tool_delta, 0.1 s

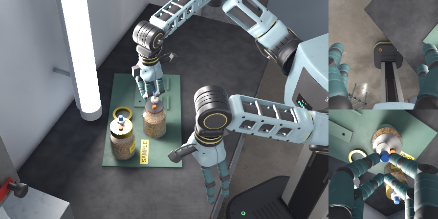R -28 927 917, 0 100 0, 46 0 -89, 9, tips 19 -11 131, 19 15 131, -19 7 131, -19 -4 131. L 105 801 534, 0 100 0, -46 0 89, 112, tips 19 66 131, 19 -66 131, -19 -66 131, -19 66 131. Base. Camera 1122, 1 74 67, 100 -2 0

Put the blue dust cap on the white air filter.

R499499504499500500491t500504499i500492497m500492497r500508496 L500500500500500500500 B500500500
